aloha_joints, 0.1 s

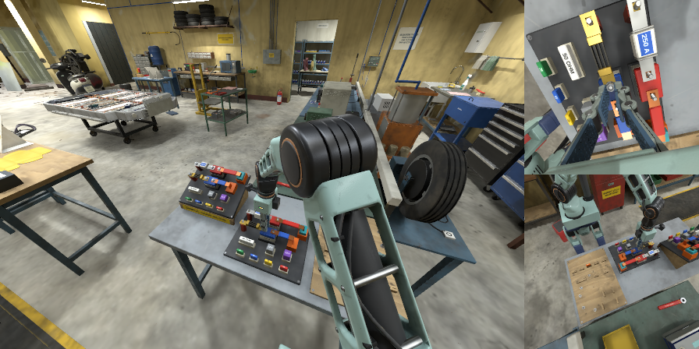R joints -44 38 -8 96 7 47 -56, 439 329 85, 0 0 -100, 100 -1 0, 12. Torso joints 399. Base. Camera 1 167 691, 75 30 -59, 37 -93 0
[-0.775, 0.656, -0.135, 1.670, 0.116, 0.823, -0.971, 0.09, 0.399, 0.000, 0.000, 0.000]

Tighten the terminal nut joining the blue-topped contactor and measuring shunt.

[-0.866, 0.663, -0.252, 1.677, 0.214, 0.827, -0.561, 0.00, 0.399, 0.000, 0.000, 0.000]
